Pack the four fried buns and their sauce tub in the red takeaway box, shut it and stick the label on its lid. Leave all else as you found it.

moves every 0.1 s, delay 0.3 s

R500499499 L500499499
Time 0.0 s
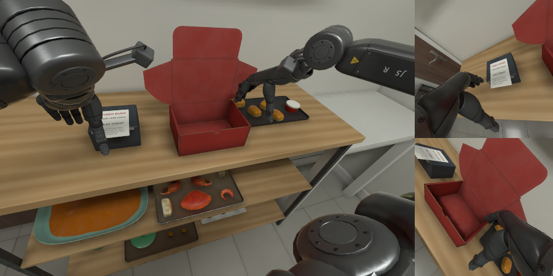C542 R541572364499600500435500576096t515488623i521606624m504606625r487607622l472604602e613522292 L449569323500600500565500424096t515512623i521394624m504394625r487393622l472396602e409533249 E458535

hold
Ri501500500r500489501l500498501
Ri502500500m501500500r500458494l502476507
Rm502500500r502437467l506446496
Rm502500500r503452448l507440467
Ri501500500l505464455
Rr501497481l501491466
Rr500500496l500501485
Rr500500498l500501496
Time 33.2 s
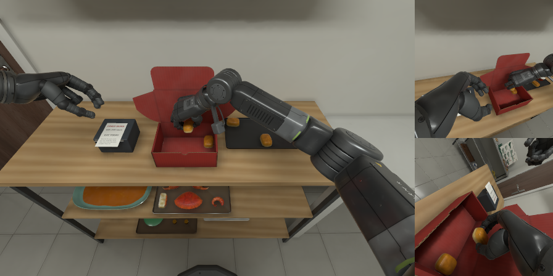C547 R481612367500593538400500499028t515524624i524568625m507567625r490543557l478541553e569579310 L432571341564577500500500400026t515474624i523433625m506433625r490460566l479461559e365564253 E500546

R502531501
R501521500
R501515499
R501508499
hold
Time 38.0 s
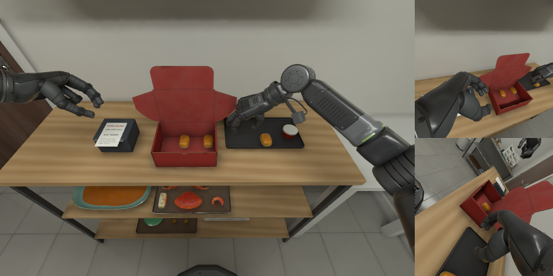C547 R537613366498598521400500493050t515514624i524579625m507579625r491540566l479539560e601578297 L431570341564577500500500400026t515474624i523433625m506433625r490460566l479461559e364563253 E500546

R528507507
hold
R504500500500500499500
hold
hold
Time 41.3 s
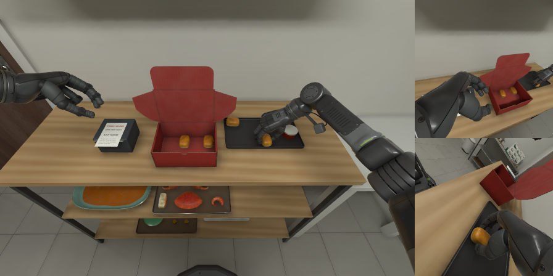C547 R557633371499599514400500491033t515523624i524571625m507571625r491540564l479539558e599583296 L431571341564577500500500400026t515474624i523433625m506433625r490460566l479461559e364564253 E500546

R501464499l500500498e507483503
R501458499r499501498l500500498
R500461499
R500473499
Rt500506499r500501498l500501499
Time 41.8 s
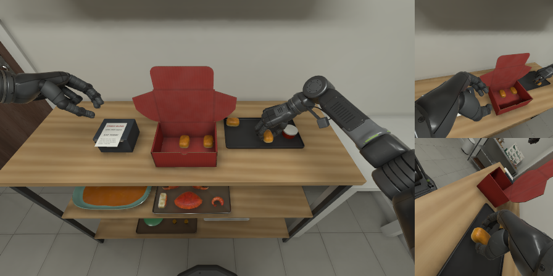C547 R557623371499599514400500491030t515524624i524569625m506569625r491540560l479540554e601578297 L431571341564577500500500400026t515474624i523433625m506433625r490460566l479461559e364563252 E500546

R501496499
hold
hold
R487497495
R472494491500501499500
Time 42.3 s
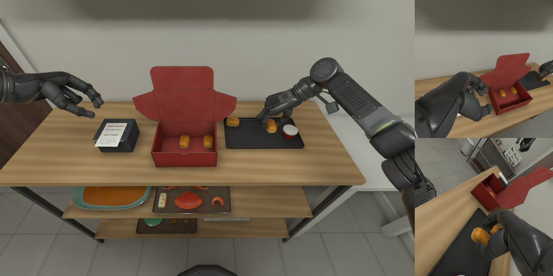C547 R557614371499599514400500491029t515525624i524569625m506569624r490541558l478541552e602575297 L431571341564577500500500400026t515474624i523433625m506433625r490460566l479461559e364564252 E500546

R456491487500502498500
R448489485500503497500
R443488484500502497500
R441488483500502497500e482496512
R442490483501502498500e479495514
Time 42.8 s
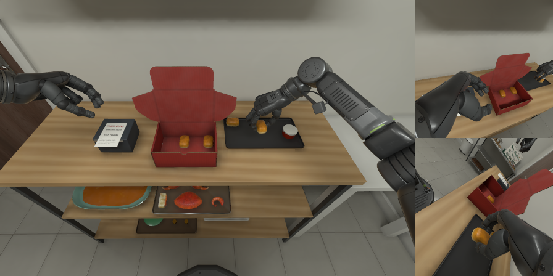C547 R539611367503599514400503494029t515525624i524569625m506569624r490541558l479541552e599576299 L431571341564577500500500400026t515474624i523433625m506433625r490460566l479461559e364564253 E500546

R442492483501503498500
R442495484500503498500
R443499485500502498500
R446508486500502498500
R455519488501502498500
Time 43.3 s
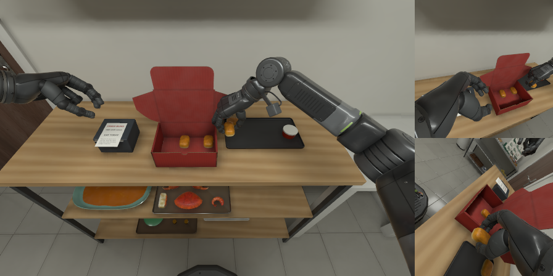C547 R512608360507599514400508498029t515526624i524569625m506569624r490541558l479541552e588575306 L431571341564577500500500400026t515474624i523433625m506433625r490460566l479461559e365564253 E500546

R471534492
R487544496e490519496
R498544498e497519494
R501535499
R501525499
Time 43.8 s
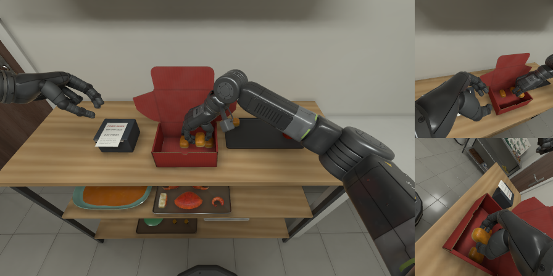C547 R493620355511598514401511500028t515526624i524569625m506569624r490542558l479541552e576580309 L432571341564577500500500400026t515474624i523433625m506433625r490460566l479461559e365564253 E500546

R500517499
R501509499
hold
hold
hold
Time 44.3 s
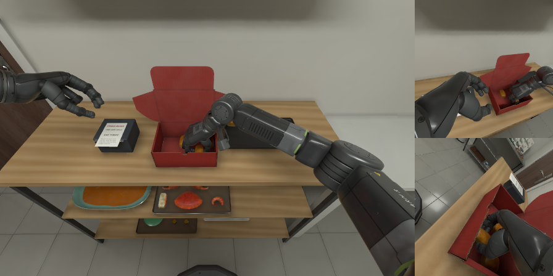C547 R493633355511598514401511500028t515526624i524569625m506569624r490542558l479541552e575586306 L431571341564577500500500400026t515474624i523433625m506433625r490460566l479461559e365564253 E500546

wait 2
Rt500502500i500498500
Rt500499500i500499500m500499500
Ri500501500m500501500
Rt500499500i500502500m500502500
Rt500498500i500503500m500503500
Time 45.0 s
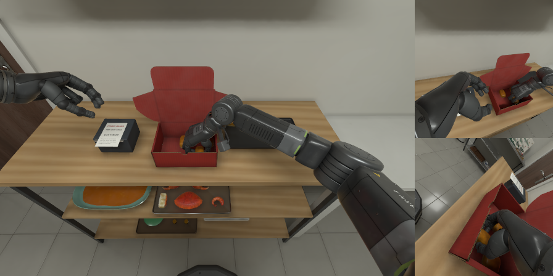C547 R493633355511598514401511500029t515525624i524569625m506569624r490542558l479541552e575586306 L431571341564577500500500400026t515474624i523433625m506433625r490460566l479461559e365564253 E500546

Rt500497500i500503500m500503500
Rt500491500i500508500m500509500r500500502l500499502
Rt500490500i500509500m500509500r500500504l500498503
Rr500499503l501498503
Rr500500502l501498503
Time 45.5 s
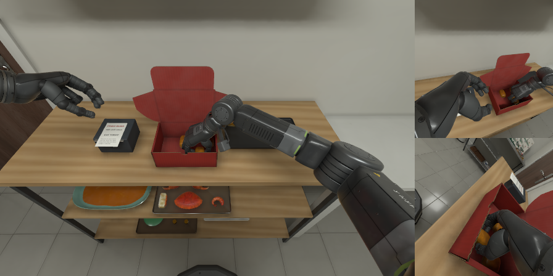C547 R493633355510598514401511500036t515521624i524573625m506573625r490541558l478541552e575586306 L431571341564577500500500400026t515474624i523433625m506433625r490460566l479461559e365564253 E500546

Rr500500502
Ri500501500r500500502l500500502
R500498499r500500502
Rr500500502l500500501
R501492499r500500502l500500501
R501483499
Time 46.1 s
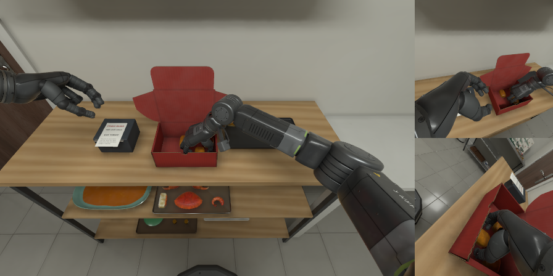C547 R493633355511598514401511500054t514512624i524581625m506581625r490541563l479538558e575586306 L431571341564577500500500400026t515474624i523433625m506433625r490460566l479461559e365564253 E500546

R502470500r500499501l500501501
R502457499
R508450499500502500500r500500501
R516452499499505501500
R529465500499510503500e526485497
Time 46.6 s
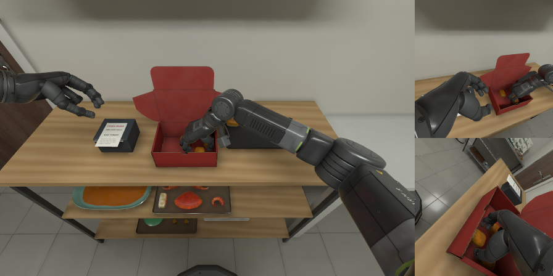C547 R493625355510598514401510500054t515512624i524581625m506581625r490540565l478539559e576581308 L431571341564577500500500400026t515474624i523433625m506433625r490460566l479461559e365564253 E500546

R541480501499515504500
R549493501500518505500
R551498500500520505500
R552499500499520505500
R552499500499520505500
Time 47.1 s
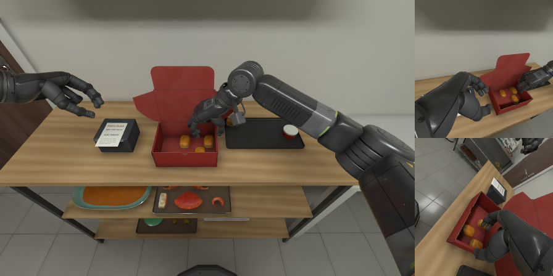C547 R506608356509599512402507516054t514512624i524581625m506581625r490540566l478539559e590576305 L432571341564577500500500400026t515474624i523433625m506433625r490460566l479461559e365564253 E500546

R551499501499520506500
R550499501500520506500
R546500504500520505500
R538502508499520505500e521496480
R525504516499519505500
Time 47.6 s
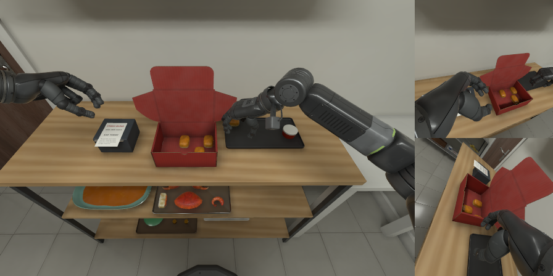C547 R530607356502600509413498549054t514512624i524581625m506581625r490540566l478539559e609578290 L431571341564577500500500400026t515474624i523433625m506433625r490460566l479461559e364564253 E500546

R513505523499520505500
R500508530500520505500
R489510536500520505500
R483512540500520505500
R479512542500520505500
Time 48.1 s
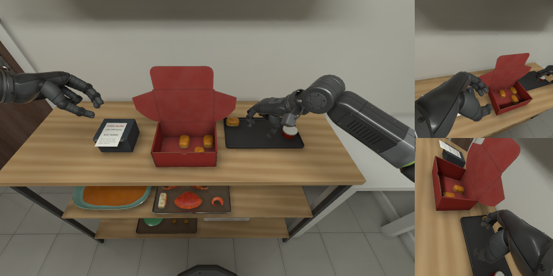C547 R544609364496600508435491576054t514512624i524581625m506581625r490540566l478539559e613578286 L431570341564577500500500400026t515474624i523433625m506433625r490460566l479461559e364564253 E500546

R478512543500520505500
R477512543500520505500
R479510539501519505500
R483508532501515504500
R489505521501510502500
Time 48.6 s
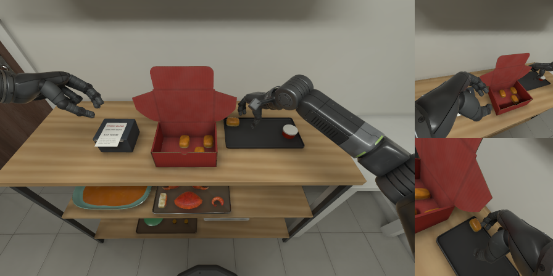C547 R535615384490599509466488593054t515512624i524581625m506581625r490540566l478539559e595583298 L431570341564577500500500400026t515474624i523433625m506433625r490460566l479461559e364564253 E500546

R495501510501505501500
R499499502501502500500
hold
hold
R500509499
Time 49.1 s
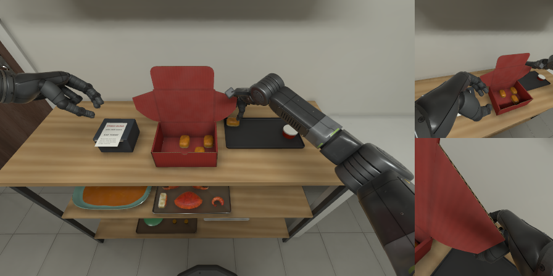C547 R529619396487599511485487598054t515512624i524581625m506581625r490540566l478539559e585584303 L431571341564577500500500400026t515474624i523433625m506433625r490460566l479461559e365563252 E500546

R499518500500501500500
R498526500500502500500
R498525500
R500523500e496507498
R500516500e498503499
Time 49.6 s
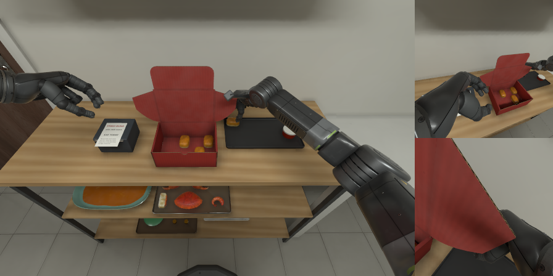C547 R528624396488599512486487598054t515512624i524581625m506581625r490540566l478539559e584587303 L431571341564577500500500400026t515474624i523433625m506433625r490460566l479461559e365564252 E500546

R501508500
R500502499
hold
hold
R501499499t500506500i500494500m500495500
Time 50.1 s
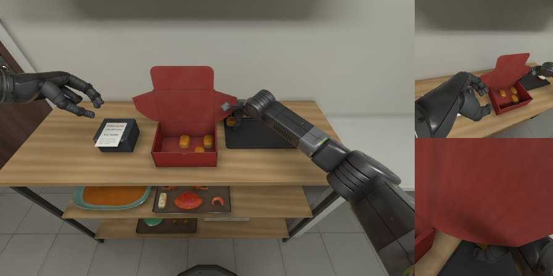C547 R528632397488599512487486598054t515512624i524581625m506581625r490540566l478539559e582589302 L431570341564577500500500400026t515474624i523433625m506433625r490460566l479461559e365563252 E500546

Rt500512500i500489500m500490500
Rt500512500i500488500m500489501
Rt500510500i500490500m500489501
Rt501501500i499500500m500501500r500500499
Rt501504499i499499499m500502499r500500497l501500497
R501496499
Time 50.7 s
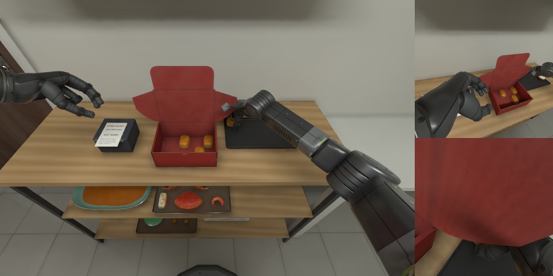C547 R527632397488599512487486598034t514522624i524572626m506571625r490540566l478539559e582589302 L431570341564577500500500400026t515474624i523433625m506433625r490460566l479461559e365564252 E500546

R502490499t501508499i500493499m500496499r500500497
R502478498t501506499r500500497l500500498
R503464497l500500498
R504457497t501506499r500500497l500501498
R504461497t501507499r500500497l501501498
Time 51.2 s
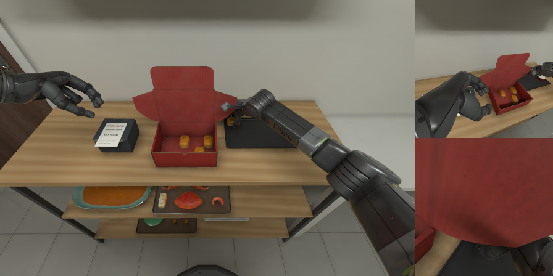C547 R528630397488599512487486598031t515524624i524570625m506570625r490540563l479539557e583588302 L431570341564577500500500400026t515474624i523433625m506433625r490460566l479461559e365564252 E500546

R502474497r500501498l500501498
R501486498
hold
Ri499495499m500498500r499501499l500501499
hold
